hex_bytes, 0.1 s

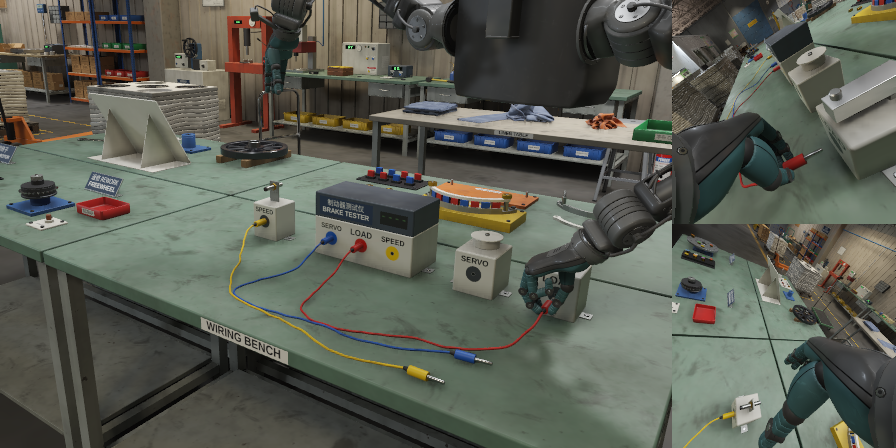R -149 145 1474, -4 100 -8, -26 6 96, 96, tips 15 -12 123, 21 106 124, 4 106 125, -13 107 122. L 387 478 977, 3 100 5, 86 0 -51, 8, tips 15 -35 124, 24 -59 126, 6 -56 125, -10 -42 56. Base. Camera 536, 0 32 95, 100 -1 0

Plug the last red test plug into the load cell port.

800800800800800800000800800800800800800800800800800800800848805805800800800FFF800800800800800800800800800800800800800800800
